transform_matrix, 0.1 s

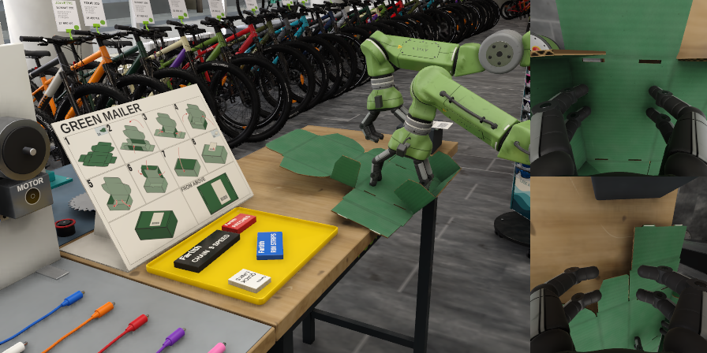R 609 -179 901, -17 0 -99, -99 1 17, 48, tips 18 -32 131, 18 32 130, -18 32 131, -18 -32 130. L 507 57 863, 27 0 -96, 96 -1 27, 85, tips 18 50 147, 18 -51 146, -18 -51 146, -18 51 146. Base. Camera 106 1263 1341, 50 -80 -34, -85 -52 -4
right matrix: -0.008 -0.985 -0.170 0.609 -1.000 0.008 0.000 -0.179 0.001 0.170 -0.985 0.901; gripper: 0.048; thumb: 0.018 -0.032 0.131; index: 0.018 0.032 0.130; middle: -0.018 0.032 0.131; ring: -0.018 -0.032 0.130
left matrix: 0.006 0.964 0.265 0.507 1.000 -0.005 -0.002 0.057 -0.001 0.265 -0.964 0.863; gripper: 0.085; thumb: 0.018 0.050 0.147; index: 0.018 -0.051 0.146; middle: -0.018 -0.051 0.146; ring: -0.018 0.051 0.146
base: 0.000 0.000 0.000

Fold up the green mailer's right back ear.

right matrix: -0.008 -0.985 -0.172 0.613 -1.000 0.008 0.000 -0.179 0.001 0.172 -0.985 0.899; thumb: 0.018 -0.033 0.131; index: 0.018 0.033 0.130; ring: -0.018 -0.033 0.131
left matrix: -0.001 0.961 0.277 0.510 1.000 0.002 -0.001 0.057 -0.002 0.277 -0.961 0.850; gripper: 0.070; thumb: 0.018 0.050 0.146; index: 0.018 -0.044 0.148; middle: -0.018 -0.045 0.147; ring: -0.018 0.052 0.147
